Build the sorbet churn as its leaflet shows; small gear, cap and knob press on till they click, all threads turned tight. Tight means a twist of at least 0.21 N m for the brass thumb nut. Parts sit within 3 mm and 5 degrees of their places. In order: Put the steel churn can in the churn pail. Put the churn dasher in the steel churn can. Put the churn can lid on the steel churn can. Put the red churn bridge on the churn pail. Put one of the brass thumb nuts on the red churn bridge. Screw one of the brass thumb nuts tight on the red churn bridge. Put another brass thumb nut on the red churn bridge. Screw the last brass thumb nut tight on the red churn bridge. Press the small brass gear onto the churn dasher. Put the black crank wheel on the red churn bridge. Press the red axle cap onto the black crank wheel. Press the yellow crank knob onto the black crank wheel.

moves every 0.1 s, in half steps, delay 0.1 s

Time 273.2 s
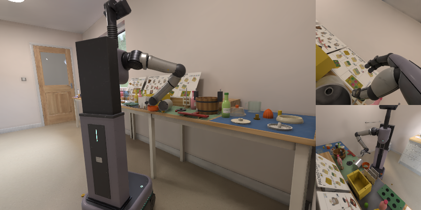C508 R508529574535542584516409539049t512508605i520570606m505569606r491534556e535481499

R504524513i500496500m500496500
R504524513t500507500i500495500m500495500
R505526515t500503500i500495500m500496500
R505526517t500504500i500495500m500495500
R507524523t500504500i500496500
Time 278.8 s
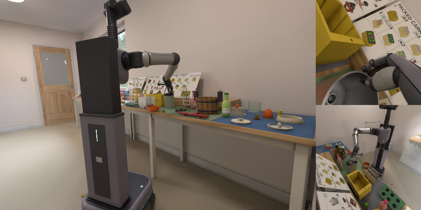C508 R531528629507599515538483591000t513536603i523543604m506545605r491536547e528455536

R519524555473500513500
R511514541480500510500
Ri493487493
hold
hold
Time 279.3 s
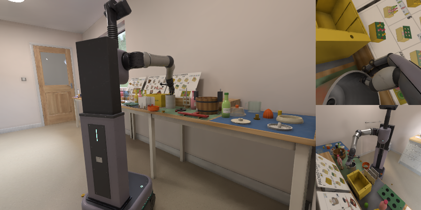C508 R534532637500600500538500592000t513536603i522543604m506545605r491536547e521459546

hold
hold
Rt506521490i499489495m499488493
Rt502507498i500496499m500496498
Rt500499500i499501500m501501500
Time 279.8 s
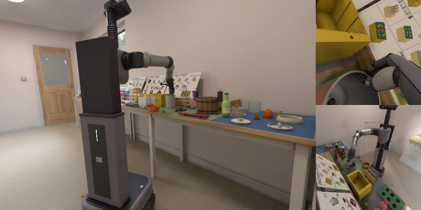C508 R534532637499600500538500592000t512535603i520544604m503545605r491536547e521459546

Rt500498500i499502500m502502500
Rt500497500i499503500m501503500
Rt501497500i500504500m500504500
Rt501488501i500512501m500511500r500499504
Rm500510500r500498505
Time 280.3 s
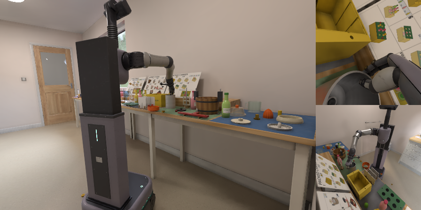C508 R534532637500600500538500592010t512529604i519551605m505552605r491535548e520459546

Ri501508501r500498505
Ri501503500r500499504
Rr500500503
R497498499t500499500
R497494499
R497474499r500500501
